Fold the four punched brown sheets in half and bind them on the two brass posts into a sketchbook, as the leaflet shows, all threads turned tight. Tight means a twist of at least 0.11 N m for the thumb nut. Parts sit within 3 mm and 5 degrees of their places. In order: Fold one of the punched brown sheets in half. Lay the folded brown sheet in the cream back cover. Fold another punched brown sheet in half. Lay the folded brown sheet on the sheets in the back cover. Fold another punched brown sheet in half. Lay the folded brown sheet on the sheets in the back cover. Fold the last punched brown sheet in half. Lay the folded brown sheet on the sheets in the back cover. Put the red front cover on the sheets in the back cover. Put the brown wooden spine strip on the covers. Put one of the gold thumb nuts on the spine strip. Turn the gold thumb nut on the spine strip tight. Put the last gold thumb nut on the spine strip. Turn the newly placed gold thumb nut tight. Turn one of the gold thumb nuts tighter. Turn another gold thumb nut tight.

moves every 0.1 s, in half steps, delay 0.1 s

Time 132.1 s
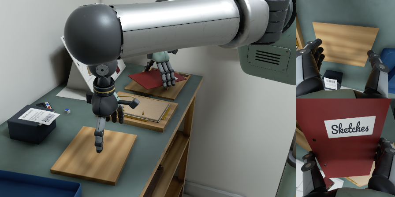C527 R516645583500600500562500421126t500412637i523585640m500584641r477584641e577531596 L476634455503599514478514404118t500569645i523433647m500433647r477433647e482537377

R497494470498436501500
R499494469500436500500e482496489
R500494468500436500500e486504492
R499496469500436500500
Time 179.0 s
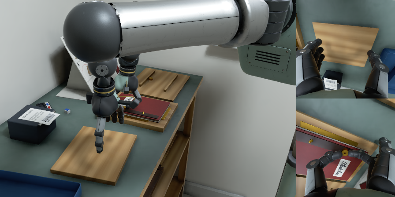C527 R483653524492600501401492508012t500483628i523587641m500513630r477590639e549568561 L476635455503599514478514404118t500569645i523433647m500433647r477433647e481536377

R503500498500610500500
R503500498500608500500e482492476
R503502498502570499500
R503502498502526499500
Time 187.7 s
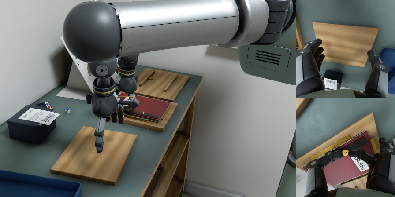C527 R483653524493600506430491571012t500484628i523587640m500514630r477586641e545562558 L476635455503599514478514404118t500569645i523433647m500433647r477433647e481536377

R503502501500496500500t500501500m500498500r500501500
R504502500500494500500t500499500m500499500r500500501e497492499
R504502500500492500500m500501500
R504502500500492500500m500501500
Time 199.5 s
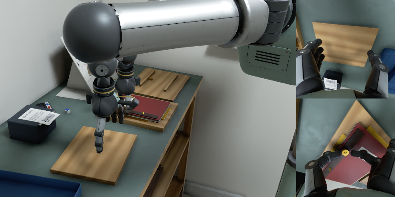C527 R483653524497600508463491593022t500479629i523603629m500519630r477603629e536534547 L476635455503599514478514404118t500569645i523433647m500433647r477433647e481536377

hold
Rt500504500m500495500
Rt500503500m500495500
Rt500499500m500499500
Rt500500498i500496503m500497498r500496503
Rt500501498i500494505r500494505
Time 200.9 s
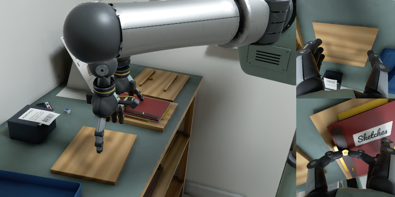C527 R483652524508599508569489571012t500484629i523590639m500513630r477591639e536545545 L476635455503599514478514404118t500569645i523433647m500433647r477433647e481536377

R504500500505608493500i500498501r500501499
R506500499503608494500i500498501r500503498e495524475
R504500500502580495500
R503498501501536497500r500501499
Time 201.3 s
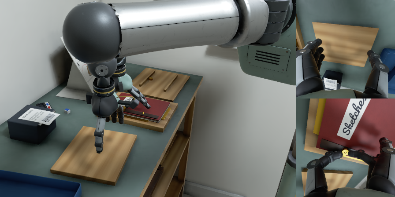C527 R483653524516599501598484506012t500484629i523587640m500513630r477593637e536550541 L476635455503599514478514404118t500569645i523433647m500433647r477433647e481536377

Rr500500499
hold
Rr500498501
R505498502t500501499m500498499r500499501
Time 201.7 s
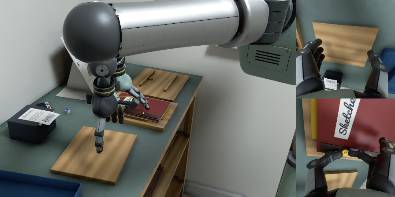C527 R483653524516599500599484503012t500484629i523587640m500513630r477592637e536550541 L476635455503599514478514404118t500569645i523433647m500433647r477433647e481536377

R505498502500496500500t500499500m500500501r500500501
R504498500500494500500m500501500
R504498500500494500500t500499500
R504498500499466503500t500498500m500502500
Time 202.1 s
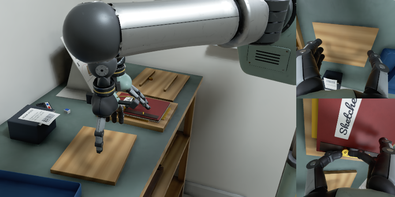C527 R483653524517599501598483506013t500483629i523587640m500514630r477593638e535550541 L476635455503599514478514404118t500569645i523433647m500433647r477433647e481536377

R505500502498422505500t500498500m500503500r500501499
R505500502496394509500t500496500i500503498m500505500r500503498
R504500500493386508500t500497500i500509494r500507494e502460520
R504498500494388506500i500510493r500508494e503468517
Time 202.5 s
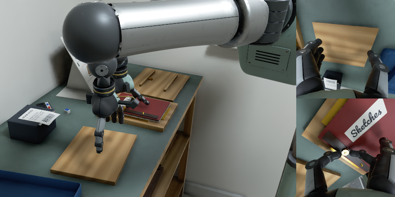C527 R483653524508599508571489570020t500480629i523590638m500518631r477593637e535543544 L476635455503599514478514404118t500569645i523433647m500433647r477433647e481536377

R505498502495386503500i500510493r500507494
R503500501495386503500i500507494r500506495e504482516
R503498501497388502500i500505496r500507494
R504498503498388501500e499476507
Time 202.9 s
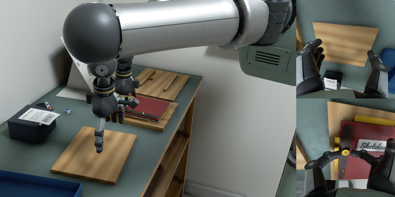C527 R483653524499600509493491599022t500479629i523600631m500519631r477599633e536537548 L476635455503599514478514404118t500569645i523433647m500433647r477433647e481536377

R504498500500386500500i500502498r500504497
R504498500500418500500
R504498500498464501500
R503498501498492501500
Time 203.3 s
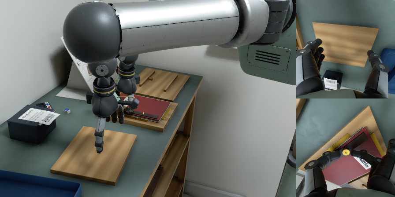C527 R483653524494600507438491578023t500479629i523602629m500519631r477602629e536532548 L476635455503599514478514404118t500569645i523433647m500433647r477433647e481536377

Ri500501500
hold
R502498499503502501500t500504500m500496500
R500498500506504503500t500505500m500495500
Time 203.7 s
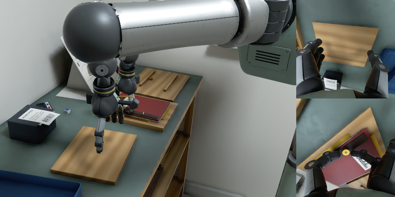C527 R483653524494600507439491578021t500479629i523603629m500518631r477602629e536532548 L476635455503599514478514404118t500569645i523433647m500433647r477433647e481536377

R501498502506506506500m500495500
R503498501502506503500t500504500m500495500
R503498501501506502500m500500499
R503498501500506500500t500501499m500495497
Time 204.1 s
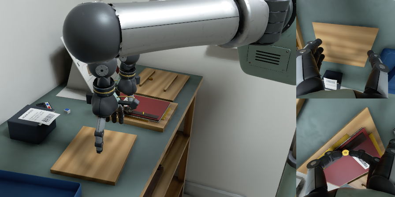C527 R483653524492599510442487581014t500483629i523603629m500515631r477602629e536532547 L476635455503599514478514404118t500569645i523433647m500433647r477433647e481536377

R503498501500522500500t500506496i500497503m500487493r500495504
R503500501500548500500t500509494i500494505m500481489r500494505
R502500499500564500500t500508495i500494505m500485492r500494505
R503502501502570499500t500510494i500494505m500483491r500494505
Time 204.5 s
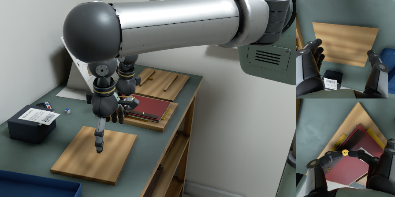C527 R483653524496599512470487594012t500483629i523598633m500513630r477597634e536535547 L476635455503599514478514404118t500569645i523433647m500433647r477433647e481536377

R503502501502570499500t500511494i500494505r500494505
R503502501500570500500t500511493i500494505m500482490r500493505
R503502501500570500500
R503502501502570499500t500512493m500481489r500497502
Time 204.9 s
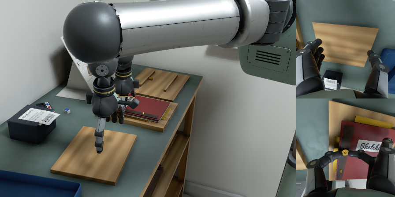C527 R483653524503599512521488597012t500483629i523592638m500513630r477590639e536541545 L476635455503599514478514404118t500569645i523433647m500433647r477433647e481536377

R503502501502570499500t500513492i500498501m500480488r500497502
R503502501501570502500i500498501r500496502
R503500501501570502500i500497502r500497502
R503500501500572500500i500495503r500497501
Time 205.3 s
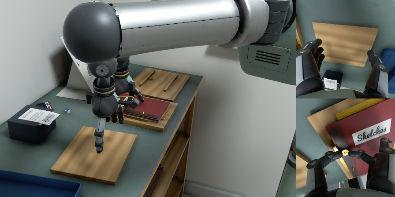C527 R483653524508599509567487573012t500484629i523589640m500513630r477586642e536546544 L476635455503599514478514404118t500569645i523433647m500433647r477433647e481536377

R503500501501572497500r500497502
R503498501503570496500e494512476
R503498501503552496500i500498501r500497501
R504498503502524499500i500498501r500499500
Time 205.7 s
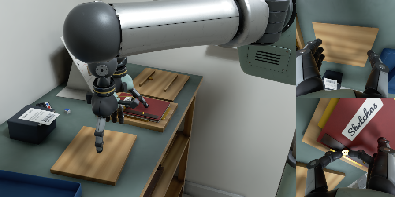C527 R483653524514599505592485536012t500484629i523585642m500513630r477584643e536548542 L476635455503599514478514404118t500569645i523433647m500433647r477433647e481536377

hold
Ri500498501r500497501
Rm500481488
R504498500500498500500t500506496m500490495r500499500
R504498500500496500500t500499500i500501500m500499500r500502499
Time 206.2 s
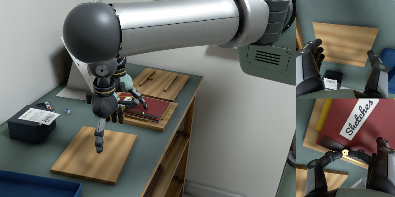C527 R483653524514599505594485531011t500484629i523582643m500513630r477579644e536549542 L476635455503599514478514404118t500569645i523433647m500433647r477433647e481536377

R504498500500496500500m500501500r500503499
R503498501500494500500t500499500
R504498503499468503500t500499500m500502500
R504498503497432506500t500498500m500502500
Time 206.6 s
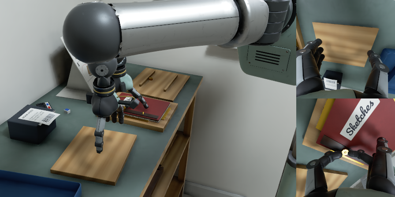C527 R483653524514599505591485538013t500483629i523584643m500514630r477582643e535548542 L476635455503599514478514404118t500569645i523433647m500433647r477433647e481536377

R504500500495410507500t500494500i500502498m500506500r500502499
R504500500492402507500i500506496m500505500r500511493
R503498501493402504500t500498500i500513491r500513491
R504498503497402502500i500515490r500513491
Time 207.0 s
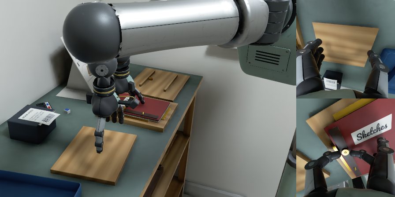C527 R483653524504600508548491587023t500478629i523587641m500519630r477588640e536541547 L476635455503599514478514404118t500569645i523433647m500433647r477433647e481536377

R504500500498400501500r500510492e497482504
R503498501498402501500i500507494r500507495
R503498501498404501500r500505496
R503498501500402500500i500504496
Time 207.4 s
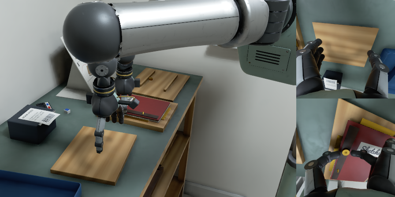C527 R483653524498600508475491597023t500479629i523599632m500519631r477601630e536535548 L476635455503599514478514404118t500569645i523433647m500433647r477433647e481536377

R504498500500428500500
R503498501498468501500r500502498
hold
hold
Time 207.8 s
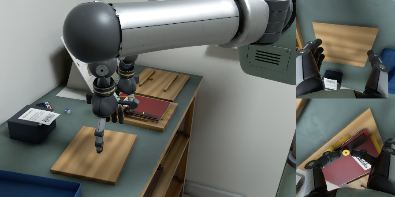C527 R483653524494600507438491578023t500479629i523599632m500519631r477600631e536532548 L476635455503599514478514404118t500569645i523433647m500433647r477433647e481536377

Rr500502498
R504498500504502503500t500504500m500496500
R503498501507504505500t500505500m500495500
R502498499507506505500m500495500
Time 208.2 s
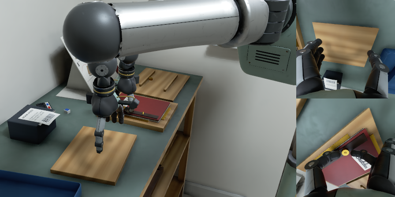C527 R483653524493599508439489578020t500480629i523599632m500518631r477600631e536532547 L476635455503599514478514404118t500569645i523433647m500433647r477433647e481536377

R503498501504506503500t500504500m500495500
R503498501500506500500m500499500
R503498501500506500500t500499500m500499499
R503498501500508500500t500503497i500502498m500491495r500501499
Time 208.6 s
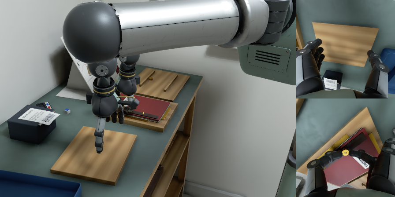C527 R482653524493599511443487581014t500483629i523599633m500515631r477600632e536532547 L476635455503599514478514404118t500569645i523433647m500433647r477433647e481536377

R503498501500512500500t500508494i500499501m500483490r500498502
R503500501500534500500i500497503m500485492r500496503
R502500499500556500500t500509495i500497503r500495503
R503500498500568500500t500510495i500497502r500496503
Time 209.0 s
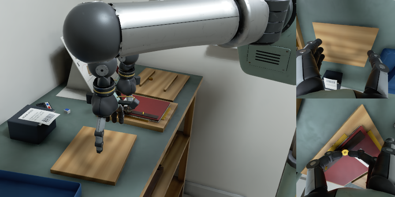C527 R482653524494599512454487588012t500483628i523597634m500513630r477597634e536533547 L476635455503599514478514404118t500569645i523433647m500433647r477433647e481536377

R504502500500570500500i500497502m500485492r500493504
R504502500500568500500t500510495i500498501m500484492r500493504
R504502500500568500500t500510494m500483491r500493504
R504502500500570500500i500502499m500483490r500494504
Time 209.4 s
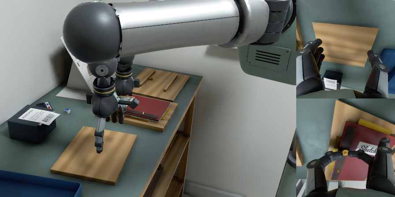C527 R483653524500599513503487599011t500484628i523590640m500513630r477589639e536539545 L476635455503599514478514404118t500569645i523433647m500433647r477433647e481536377

R504502500502568499500
R503502501502568499500t500512493i500502498m500481489r500494503
R503502501500568500500
R504502500500570500500t500512492m500480487r500496502
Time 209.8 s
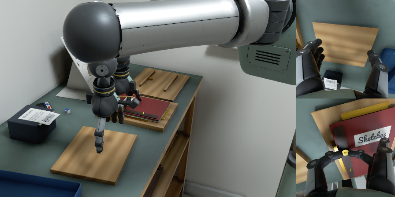C527 R483653524507599511552487585011t500484628i523589640m500513630r477583643e535544544 L476635455503599514478514404118t500569645i523433647m500433647r477433647e481536377

R504500500502570499500i500502499r500498501
R504500500503570498500
R504498500503564496500e494512478
R504498500501540497500
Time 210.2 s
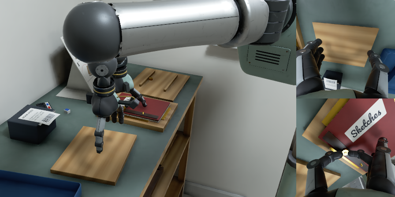C527 R483653524513599506590486542011t500484628i523588641m500513630r477579644e536549542 L476635455503599514478514404118t500569645i523433647m500433647r477433647e481536377

R504498500502516499500m500480487r500498501
hold
hold
R504498500500498500500t500509494m500484491
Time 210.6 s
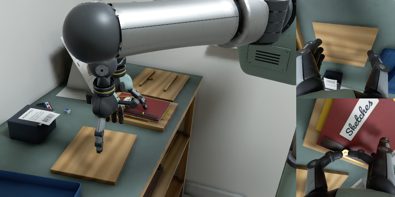C527 R483653524514599505594485531011t500484628i523589640m500513630r477578645e535549541 L476635455503599514478514404118t500569645i523433647m500433647r477433647e481536377

R504498500500496500500t500503498m500494497r500501500
R504498500498494501500t500499500m500501500
R504498500499488503500
R505498502498456505500t500499500
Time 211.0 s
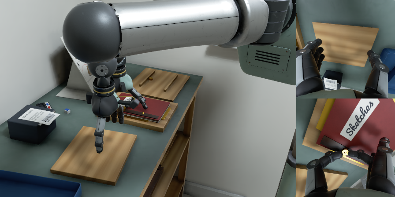C527 R483653524514599505592485535011t500484628i523589640m500513630r477579645e535548542 L476635455503599514478514404118t500569645i523433647m500433647r477433647e481536377

R504500503497420506500t500498500m500502500
R504500503494404506500t500496500m500504500
R503500501494402506500t500494500i500504497m500506500r500507496
R503498501495402503500i500506496r500515491
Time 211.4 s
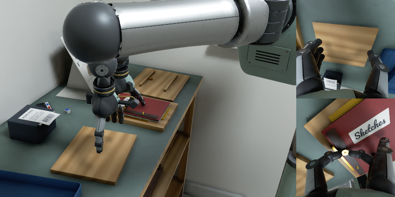C527 R483653524506599508558490581017t500481628i523589640m500516630r477579645e536542546 L476635455503599514478514404118t500569645i523433647m500433647r477433647e481536377

R504498503497400502500t500498500i500511492r500517489e500478509
R503498501498402501500r500513491
R503498501498404501500t500501501i500506495r500510492e500478504
R504500500498402501500i500504497r500507495
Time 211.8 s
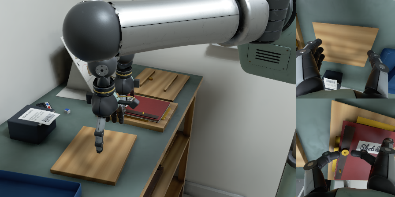C527 R483653524499600509487491599024t500478628i523597634m500520630r477596634e536536548 L476635455503599514478514404118t500569645i523433647m500433647r477433647e481536377

R504498503500408500500i500504497r500505496
R503496501500444500500
R504498500500482500500i500504496
hold
